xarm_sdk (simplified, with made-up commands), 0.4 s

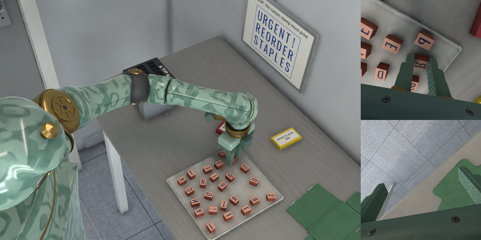R 468 -227 262, 0 0 -100, 0 100 0, 110. L 508 409 26, 1 -1 -100, 66 75 0, 21. Base. Camera 365 -373 1066, -1 66 -75, 100 2 0
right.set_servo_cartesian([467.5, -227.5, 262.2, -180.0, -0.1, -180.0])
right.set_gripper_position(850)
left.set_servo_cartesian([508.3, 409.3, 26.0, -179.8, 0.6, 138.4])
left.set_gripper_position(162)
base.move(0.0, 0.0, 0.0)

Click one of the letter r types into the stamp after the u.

right.set_servo_cartesian([467.4, -227.5, 262.4, -180.0, -0.1, -180.0])
left.set_servo_cartesian([490.2, 431.2, 90.6, -180.1, 0.8, 136.6])
left.set_gripper_position(0)
